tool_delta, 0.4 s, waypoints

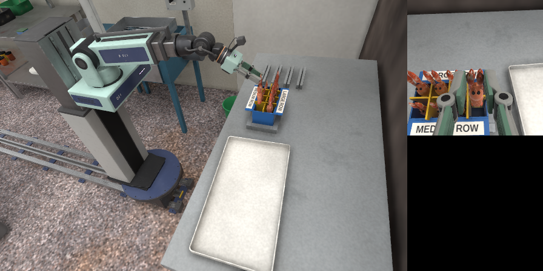R 118 553 780, 79 52 -32, -37 0 -93, 21. Base. Camera 799, -11 73 67, 99 15 0

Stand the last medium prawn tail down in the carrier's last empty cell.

R450500530499500501496
